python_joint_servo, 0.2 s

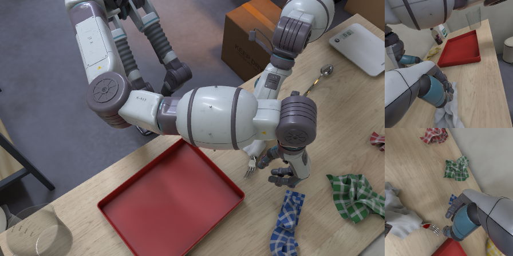R joints 126 20 -74 64 75 -97 10, 898 -87 944, -37 -32 -87, 78 41 -48, 24, tips 21 36 154, 29 80 155, 6 80 155. L joints 114 39 -65 107 81 -73 14, 731 5 938, -6 -3 -100, -60 80 1, 0, tips 22 -52 152, 30 -66 154, 7 -63 154. Torso joints 277. Base. Camera 1069 -467 1790, -41 29 -87, 58 82 0
right.servo_j([2.196, 0.355, -1.284, 1.115, 1.309, -1.696, 0.169])
right.gripper.move(0.024)
right.move_thumb(0.021, 0.036, 0.154)
right.move_index(0.029, 0.080, 0.155)
right.move_middle(0.006, 0.080, 0.155)
left.servo_j([1.997, 0.675, -1.142, 1.870, 1.421, -1.265, 0.239])
left.gripper.move(0.000)
left.move_thumb(0.022, -0.052, 0.152)
left.move_index(0.030, -0.066, 0.154)
left.move_middle(0.007, -0.063, 0.154)
torso.move(0.277)
base.move(0.000, 0.000, 0.000)

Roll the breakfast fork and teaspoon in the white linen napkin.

right.servo_j([2.159, 0.438, -1.240, 1.249, 1.297, -1.601, 0.191])
right.move_middle(0.006, 0.081, 0.154)
left.servo_j([1.993, 0.671, -1.137, 1.841, 1.465, -1.267, 0.227])
left.move_thumb(0.026, -0.079, 0.140)
left.move_index(0.029, -0.045, 0.144)
left.move_middle(0.007, -0.052, 0.148)
